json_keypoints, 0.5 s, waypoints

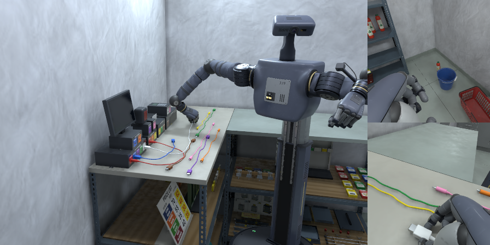R -23 -678 21, -39 -30 -87, -60 80 0, 5, tips 15 33 124, 16 62 125, 6 44 63, -10 42 56, -22 41 51. L 399 360 310, 17 -47 -86, -94 -34 0, 15, tips 17 -26 106, 17 -68 108, 7 -44 74, -10 -40 66, -21 -39 60. Base. Camera 1486 763 636, -67 -68 -29, -71 70 0
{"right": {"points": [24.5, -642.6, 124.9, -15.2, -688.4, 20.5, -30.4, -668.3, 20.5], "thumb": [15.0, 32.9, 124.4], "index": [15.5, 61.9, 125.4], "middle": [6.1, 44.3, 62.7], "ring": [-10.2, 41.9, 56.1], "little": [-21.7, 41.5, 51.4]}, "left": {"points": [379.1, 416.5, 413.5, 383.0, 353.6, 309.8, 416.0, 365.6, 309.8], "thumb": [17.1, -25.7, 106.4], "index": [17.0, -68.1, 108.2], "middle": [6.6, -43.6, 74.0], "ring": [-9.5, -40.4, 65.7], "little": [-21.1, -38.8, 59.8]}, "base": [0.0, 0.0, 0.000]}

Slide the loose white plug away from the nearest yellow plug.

{"right": {"points": [13.6, -651.2, 118.7, -26.5, -698.1, 14.9, -42.8, -676.2, 14.9], "thumb": [15.0, 30.6, 124.5], "index": [15.5, 63.9, 125.6], "middle": [6.1, 45.1, 62.1], "ring": [-10.1, 43.5, 55.4], "little": [-21.5, 42.2, 50.7]}, "left": {"points": [378.1, 416.2, 413.4, 382.7, 353.6, 309.6, 415.7, 365.9, 309.6], "thumb": [17.0, -25.6, 106.4], "index": [16.8, -68.1, 108.1], "middle": [6.6, -43.6, 74.1], "ring": [-9.6, -40.0, 65.2], "little": [-20.9, -38.8, 60.0]}, "base": [0.1, 0.0, 0.000]}
